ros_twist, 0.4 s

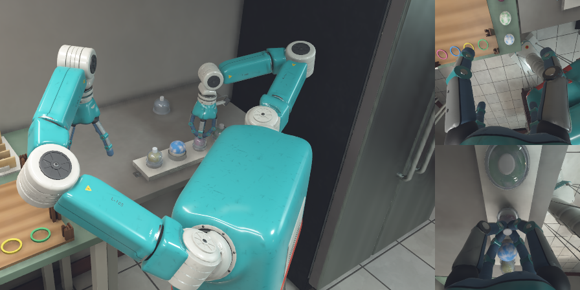R 280 -421 75, 5 4 -100, -21 98 3, 10, tips 0 -11 123, 11 0 122, 0 13 123, -12 0 123. L 412 76 301, 0 0 -100, 0 -100 0, 126, tips 0 73 123, 73 0 123, 0 -73 123, -73 0 123. Base. Camera -163 941 1023, 22 -79 -57, -94 -33 10

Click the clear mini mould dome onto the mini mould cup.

right_twist: {linear: {x: 0.002, y: -0.001, z: 0.025}, angular: {x: 0.00, y: 0.00, z: 0.00}}
right_gripper: {position: 0.020}
right_thumb: {thumb_x: 0.000, thumb_y: -0.032, thumb_z: 0.007}
right_index: {index_x: 0.040, index_y: 0.000, index_z: 0.011}
right_middle: {middle_x: 0.000, middle_y: 0.041, middle_z: 0.011}
right_ring: {ring_x: -0.039, ring_y: 0.000, ring_z: 0.011}
left_twist: {linear: {x: 0.000, y: 0.000, z: 0.000}, angular: {x: 0.00, y: 0.00, z: 0.00}}
left_gripper: {position: 0.126}
left_thumb: {thumb_x: 0.000, thumb_y: 0.000, thumb_z: 0.000}
left_index: {index_x: 0.000, index_y: 0.000, index_z: 0.000}
left_middle: {middle_x: 0.000, middle_y: 0.000, middle_z: 0.000}
left_ring: {ring_x: 0.000, ring_y: 0.000, ring_z: 0.000}
cmd_vel: {linear: {x: 0.000, y: 0.000}, angular: {z: 0.000}}
